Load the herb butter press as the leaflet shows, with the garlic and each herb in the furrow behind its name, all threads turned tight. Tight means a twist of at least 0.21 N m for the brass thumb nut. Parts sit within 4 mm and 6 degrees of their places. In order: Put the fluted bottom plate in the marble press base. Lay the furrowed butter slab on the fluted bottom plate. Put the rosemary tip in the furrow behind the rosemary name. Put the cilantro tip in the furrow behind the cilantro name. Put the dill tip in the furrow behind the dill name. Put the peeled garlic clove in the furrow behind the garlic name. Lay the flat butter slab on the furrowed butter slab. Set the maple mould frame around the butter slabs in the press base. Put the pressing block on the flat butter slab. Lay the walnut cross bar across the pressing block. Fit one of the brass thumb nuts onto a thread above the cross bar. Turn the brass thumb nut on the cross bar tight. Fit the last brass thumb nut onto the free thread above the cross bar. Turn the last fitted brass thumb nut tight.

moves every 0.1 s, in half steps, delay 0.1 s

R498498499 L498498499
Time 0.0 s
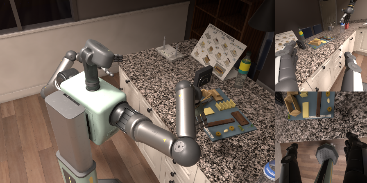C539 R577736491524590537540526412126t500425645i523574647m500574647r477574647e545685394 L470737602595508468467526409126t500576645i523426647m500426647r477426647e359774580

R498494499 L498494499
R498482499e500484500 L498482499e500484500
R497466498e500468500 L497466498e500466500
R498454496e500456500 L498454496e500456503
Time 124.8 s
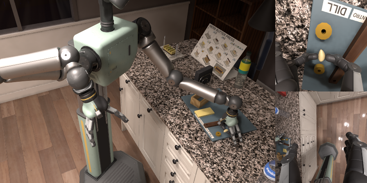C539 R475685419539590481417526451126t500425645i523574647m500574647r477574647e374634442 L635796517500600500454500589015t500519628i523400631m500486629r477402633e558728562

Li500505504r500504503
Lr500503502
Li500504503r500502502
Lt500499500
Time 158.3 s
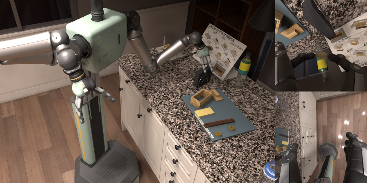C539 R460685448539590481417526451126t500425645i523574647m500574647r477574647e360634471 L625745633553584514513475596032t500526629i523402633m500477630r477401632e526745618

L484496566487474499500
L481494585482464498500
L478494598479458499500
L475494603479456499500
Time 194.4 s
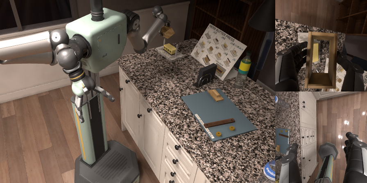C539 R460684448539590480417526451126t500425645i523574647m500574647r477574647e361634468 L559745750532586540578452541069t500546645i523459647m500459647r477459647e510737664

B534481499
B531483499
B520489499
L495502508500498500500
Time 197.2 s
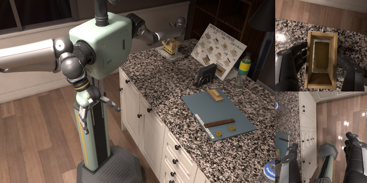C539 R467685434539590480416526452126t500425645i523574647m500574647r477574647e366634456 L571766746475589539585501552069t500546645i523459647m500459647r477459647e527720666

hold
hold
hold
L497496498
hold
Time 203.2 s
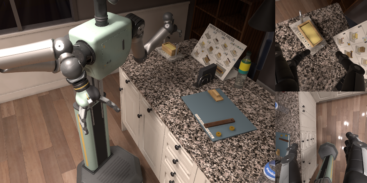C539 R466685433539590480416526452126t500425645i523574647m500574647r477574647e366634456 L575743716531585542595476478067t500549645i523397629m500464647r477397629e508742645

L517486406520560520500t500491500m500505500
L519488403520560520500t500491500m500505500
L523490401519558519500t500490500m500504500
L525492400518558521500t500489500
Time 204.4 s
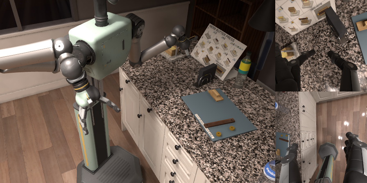C539 R466685433539590480416526452126t500425645i523574647m500574647r477574647e366634456 L594741650542586527497531405033t500527645i523397628m500476646r477401633e501747636

L550516406508554514500
L553520408503556514500r500498498
L556524412499556513500
L561530418494556513500
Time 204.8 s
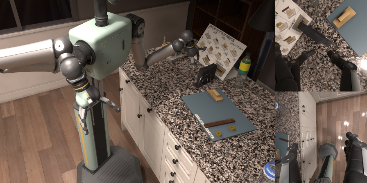C539 R467685433539590480416526452126t500425645i523574647m500574647r477574647e366634456 L606745629541590514456533417033t500526645i523397629m500476646r477403634e512749628

L565536423490556512500r500497498
L571542433483554513500
L576548444477552514500r500496497
L578552452471548512500r500496496
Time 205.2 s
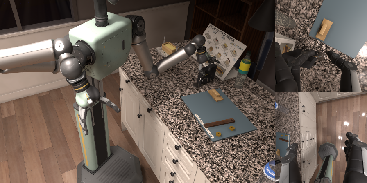C539 R467685433539590480416526452126t500425645i523574647m500574647r477574647e366634456 L621754612532594489423519440033t500526645i523397629m500476646r477401633e527748606

L578558455468546510500
L564566462470538507500r500496497
L549572474476528504500
L525564487487516501500
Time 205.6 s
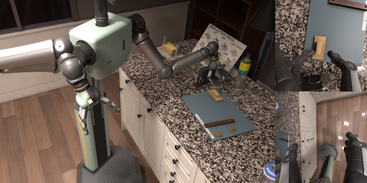C539 R467685433539590480416526452126t500425645i523574647m500574647r477574647e366634456 L636768601516590459406501465033t500526645i523397629m500476646r477399631e546736590

L507548497r500499499
L498524503
hold
L498500503
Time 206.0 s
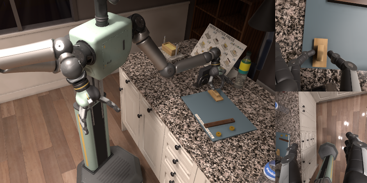C539 R466685433539590480416526452126t500425645i523574647m500574647r477574647e366634456 L639776600514588455405500470033t500526645i523397629m500476646r477397629e550733589

L498500503
hold
hold
L498500503
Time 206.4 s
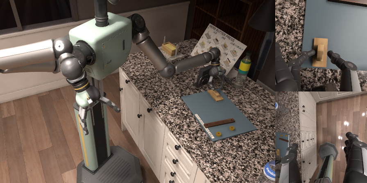C539 R467685433539590480416526452126t500425645i523574647m500574647r477574647e366634456 L639777600514588455405500469033t500526645i523397629m500476646r477397629e549734589

L500500504
hold
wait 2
L498510503
L498522503
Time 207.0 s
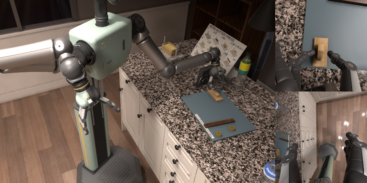C539 R467685433539590480416526452126t500425645i523574647m500574647r477574647e366634456 L639777600514588455405500469033t500526645i523397629m500476646r477397629e550733589

L499534502
L499540502
L499536502501500498500
L499524502
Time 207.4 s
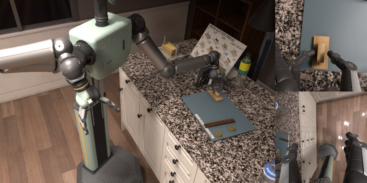C539 R467685433539590480416526452126t500425645i523574647m500574647r477574647e366634456 L639785601514588455405500469033t500526645i523397629m500476646r477397629e549734589

hold
hold
hold
L497500501
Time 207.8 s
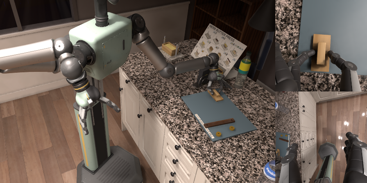C539 R467685433539590480416526452126t500425645i523574647m500574647r477574647e366634456 L639787601515588456405500469033t500526645i523397629m500476646r477397629e549734589

hold
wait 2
Lt500497500m500503500
L500498500497500501500t500493500m500506500
Lt500490500m500510500
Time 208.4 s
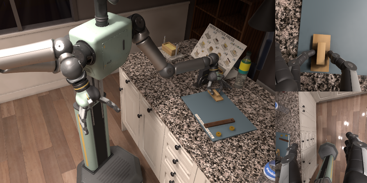C539 R467685433539590480416526452126t500425645i523574647m500574647r477574647e366634456 L639787601515588455405500469030t500525645i523397629m500477646r477397629e549734589

Lt500498499i500501501m500503499
Lt500494498i500503503m500509497r500503503
Lt500490496i500506505m500515494r500506505
Lt500487495i500506505m500518493r500506505
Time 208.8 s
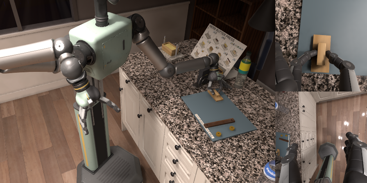C539 R467685433539590480416526452126t500425645i523574647m500574647r477574647e366634456 L639787601514588455405500469018t500519644i523400631m500484645r477400631e549734589

Lt500488496i500506505r500506505
Li500506505r500506505
Li500507505r500506505
Li500507505r500506504
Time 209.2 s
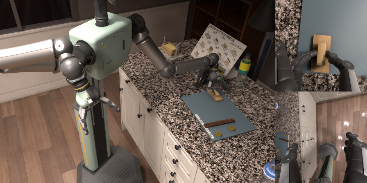C539 R467685433539590480416526452126t500425645i523574647m500574647r477574647e366634456 L639787601514588455405500469017t500518644i523406636m500484645r477406636e549734589

L498494503
L498488503i500505503r500503502
L497484501501500498500r500504502
L497472501508500495500
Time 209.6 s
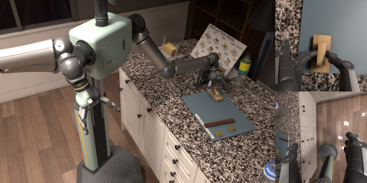C539 R467685433539590480416526452126t500425645i523574647m500574647r477574647e366634456 L639786601515588455405500469017t500518644i523413641m500484645r477411640e549734589

L497456501513498491500i500503502r500503502
L494430501520494484500i500503502r500504502
L492410505527492479500
L487398513532490473500i500500499r500502501
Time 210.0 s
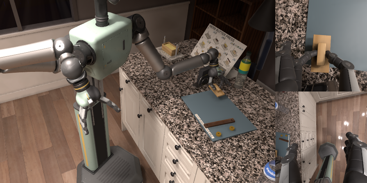C539 R467685433539590480416526452126t500425645i523574647m500574647r477574647e366634456 L638772601526592470407516467017t500518644i523417643m500484645r477417643e542739589

L482396522532490468500i500499499r500502501
L476398530529490466500i500501500r500502501
L473406540527488465500i500504502
L466418554519480470500
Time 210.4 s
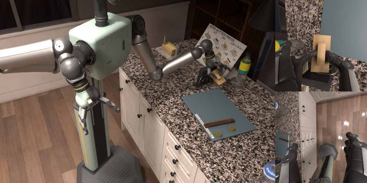C539 R466685433539590480416526452126t500425645i523574647m500574647r477574647e366634456 L634750608551586494418546466017t500518644i523418643m500484645r477419644e530747601

L462434568508470477500
L458450582495460482500
L458464589483452489500
L457476591475448494500
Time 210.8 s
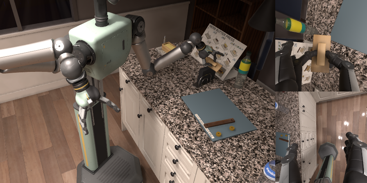C539 R466685433539590480416526452126t500425645i523574647m500574647r477574647e366634456 L626739622561579508435556449017t500518644i523420645m500484645r477419644e523749613

L456484595473446495500
L457492594472446496500
L459494590471446498500
L462496587469446500500
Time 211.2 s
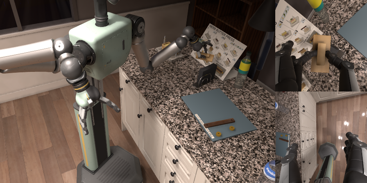C539 R467685433539590480416526452126t500425645i523574647m500574647r477574647e366634456 L617736642559579516464543417017t500518644i523420645m500484645r477419644e519749621

L461500584468446499500
L462502587469444497500
L462500587473444497500
L460498586474444496500
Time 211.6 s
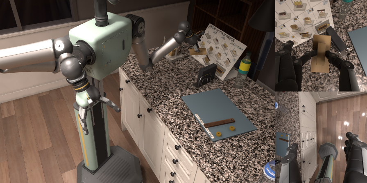C539 R467685433539590480416526452126t500425645i523574647m500574647r477574647e366634456 L608736663552583521509519402017t500518644i523420645m500484645r477419644e518747629

L460498586473442495500
L461500584474444496500
L463500585477444495500
L460500586478442493500
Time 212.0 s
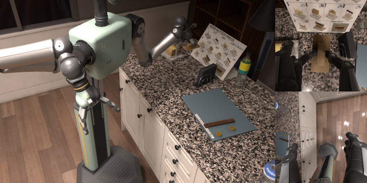C539 R467685433539590480416526452126t500425645i523574647m500574647r477574647e366634456 L600736682545586526550499414017t500518644i523420645m500484645r477419644e517744638

L461500584479442492500
L460500586479442492500
L460500586480442490500
L461500584481442488500
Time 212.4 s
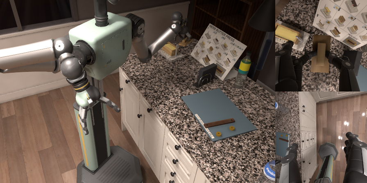C539 R467685433539590480416526452126t500425645i523574647m500574647r477574647e366634456 L593736698539587530578485440017t500518644i523420645m500484645r477419644e516742644

L459500583483440489500
L459498583484440488500
L461500584484442488500
L461500584487440487500
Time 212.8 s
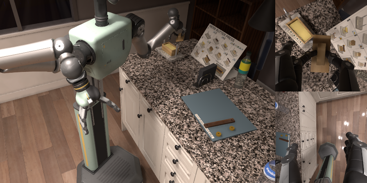C539 R467685433539590480416526452126t500425645i523574647m500574647r477574647e366634456 L584737717533588534594471483017t500518644i523420645m500484645r477419644e515737651

L462502582489440488500
L463516581490440494500
L466532576492442502500
L476560556497454517500
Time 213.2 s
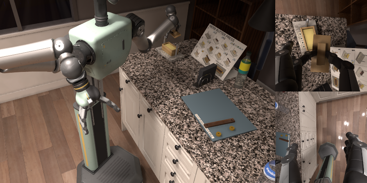C539 R466685433539590480416526452126t500425645i523574647m500574647r477574647e366634456 L575741737519590539588467534017t500518644i523420645m500484645r477419644e516729661

L488584535499466532500
L498596515500478540500
L502592504501488543500
L501570498502494534500
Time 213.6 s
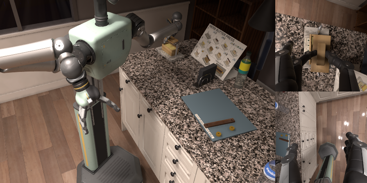C539 R466685434539590480416526452126t500425645i523574647m500574647r477574647e366634456 L573758742490591540586488550017t500518644i523420645m500484645r477419644e519725665

L499546497499496523500
L499522497500498512500
hold
hold
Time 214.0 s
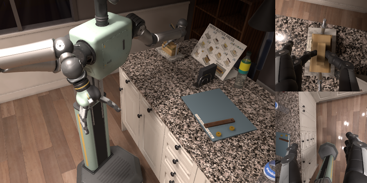C539 R467685433539590480416526452126t500425645i523574647m500574647r477574647e366634456 L574767742474588540585501552017t500518644i523420645m500484645r477419644e525722665

hold
hold
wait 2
L498496499
hold
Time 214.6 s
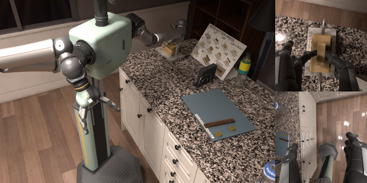C539 R467685433539590480416526452126t500425645i523574647m500574647r477574647e366634456 L573767742475588540585501552017t500518644i523420645m500484645r477419644e525722665

L498496499
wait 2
L498500499
L498504499501498498500
L497506501
L499506502501498498500
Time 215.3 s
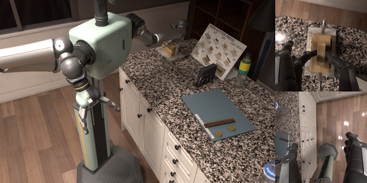C539 R467685433539590480416526452126t500425645i523574647m500574647r477574647e366634456 L574768742475588540585500553017t500518644i523420645m500484645r477419644e525722665

L497508501
L497508501
L498508499
L498506499
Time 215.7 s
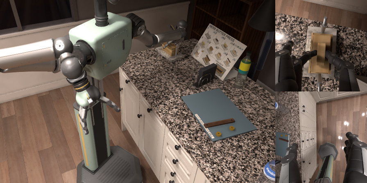C539 R467685433539590480416526452126t500425645i523574647m500574647r477574647e366634456 L574770743475588540585500553017t500518644i523420645m500484645r477419644e526723664

L498506499
L498508499
L497506498
hold
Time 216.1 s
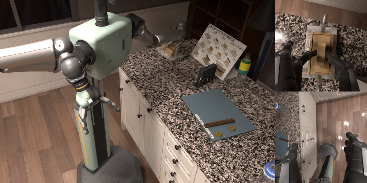C539 R467685433539590480416526452126t500425645i523574647m500574647r477574647e366634456 L574772742475588540585500553017t500518644i523420645m500484645r477419644e527723663

hold
L497500501
hold
Lt500491497i500502500m500512496r500502500
Lt500504503i500503501m500496504r500503501
Lt500531507i500503501m500475507r500504501
Lt500550503i500503502m500453504r500504502
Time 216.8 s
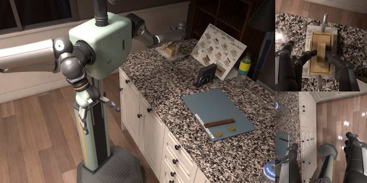C539 R467685433539590480416526452126t500425645i523574647m500574647r477574647e366634456 L574772742475588540585500553022t500521646i523423645m500481648r477422645e527723663

Lt500549498i500503501m500452498
Lt500534494m500474497
Lt500517495m500482494
L498498499t500509497m500490497r500501500
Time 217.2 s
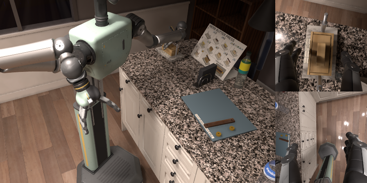C539 R467685433539590480416526452126t500425645i523574647m500574647r477574647e366634456 L574772742475588540585500553117t500570647i523426647m500435650r477425647e527724663

Lt500506498
L495488497499500497500t500499499i500504500m500502499r500504500
L487472494500500493500t500493500i500507500m500508500r500507500
L478448486500502488500t500490500i500510500m500510500r500509500
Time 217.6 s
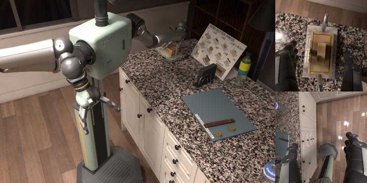C539 R467685433539590480416526452126t500425645i523574647m500574647r477574647e366634456 L573771742476589540585499553126t500574646i523429647m500430647r477429647e526724663

L471426475498506485500t500490500i500510500m500510500r500510500
L473422452497512482500t500491500i500510500m500510500r500510500
L482436424496518481500t500493499i500510499m500510499r500510499
L495462407492524483500t500494499i500511500m500510500r500511500e426526486
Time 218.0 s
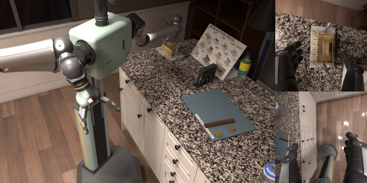C539 R467685434539590480416526452126t500425645i523574647m500574647r477574647e366634456 L569756734490591540587488548102t500562646i523442647m500443647r477441647e511724668

L509484397491528487500t500494499i500511500m500511500r500511500e448538467
L516500392493530489500t500493499i500511500m500511500r500511500e461538464
L519506391495530490500t500492500i500512500m500511500r500511500e466534464
L519506396496528488500t500491500i500512500m500511500r500511500e471532463
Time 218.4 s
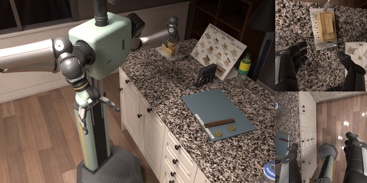C539 R466685433539590480416526452126t500425645i523574647m500574647r477574647e366634456 L571753711508593536594481529081t500555645i523455646m500456647r477455647e498731663

L518506393496530488500t500490500i500512500m500512500r500512500
L517506395498530489500t500490500i500511500m500511500r500512500
L517508395499530487500t500490500i500505500m500505500r500505500
L517508395501530487500t500490500i500504500m500504500r500504500
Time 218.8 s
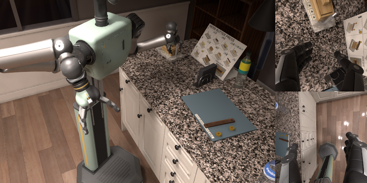C539 R466685433539590480416526452126t500425645i523574647m500574647r477574647e366634456 L575755688523592531596473508058t500545645i523468647m500469647r477468647e492737655

L520508394502528489500t500489500
L522508393502528489500t500499500i500501500r500501500
L523508396503528492500t500492499i500505499m500505499r500506499
L525510397504528493500t500498500i500501500m500500499r500501500e493504489
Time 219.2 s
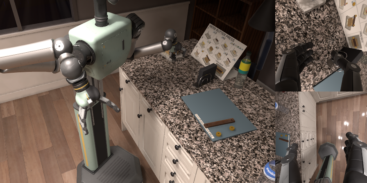C539 R466685433539590480416526452126t500425645i523574647m500574647r477574647e366634456 L581757661538589525592465484047t500536645i523471646m500472647r477471647e486743645

L525510400505526496500t500495500m500499500
L528510399504526498500t500493499i500502500m500502500r500502500
L531512399506528499500t500486497i500506499m500507499r500507499
L534512398506526502500t500499500i500499500m500499500r500499500
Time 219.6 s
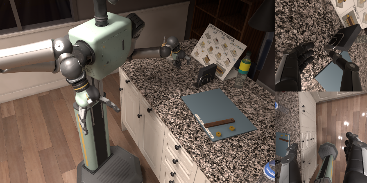C539 R466685433539590480416526452126t500425645i523574647m500574647r477574647e366634456 L586759641544587521587464467039t500530645i523473646m500473646r477473647e487741648

L535512399505526503500
L538514403506526506500
L540514402505524508500
L542512404506524509500
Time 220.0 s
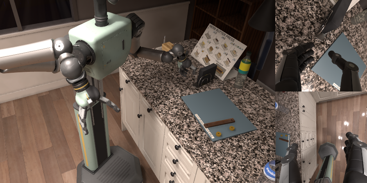C539 R466685433539590480416526452126t500425645i523574647m500574647r477574647e366634456 L594762619545588518580469449040t500530645i523472646m500472646r477472647e500738654

L542514404505524510500
L545514403505526515500
L546514404504524517500
L548516405503524518500
